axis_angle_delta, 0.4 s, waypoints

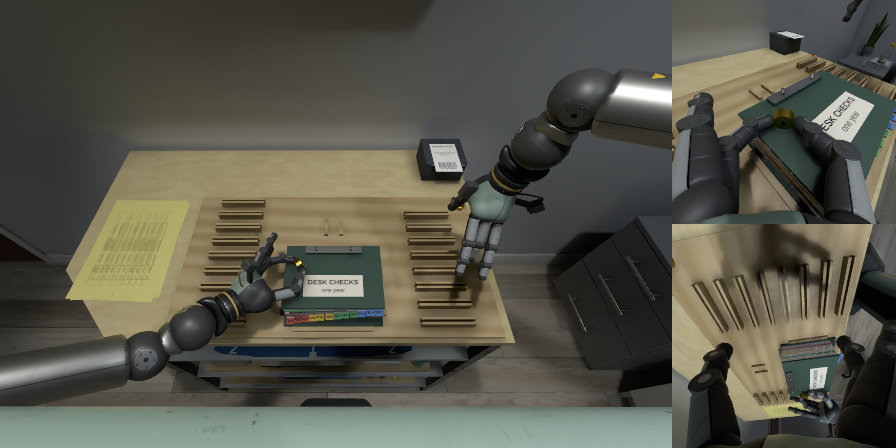R 486 -254 177, -2 21 -98, -100 7 3, 123, tips 0 -71 146, 23 102 129, 0 70 147, -23 102 129. L 447 91 93, 66 -69 -30, -72 -69 0, 20, tips 0 19 144, 23 -84 143, 0 -19 146, -23 -89 140. Base. Head 0 55. Camera 125 -1 721, 57 0 -82, 0 -100 0

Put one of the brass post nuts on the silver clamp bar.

right position: -1.4 5.0 -0.5; rotation: -0.07 0.58 -0.81 22.8; gripper: 9.5; thumb: 0.0 1.3 -0.1; index: 0.0 0.0 0.0; middle: 0.0 -1.7 0.0; ring: 0.0 0.0 0.0
left position: 0.0 0.1 0.0; rotation: 0.54 -0.34 -0.77 0.6; gripper: 2.5; thumb: 0.0 0.4 0.0; index: 0.0 -0.1 0.0; middle: 0.0 -0.3 -0.1; ring: 0.0 -0.1 -0.1
base: 0.0 0.0 0.0
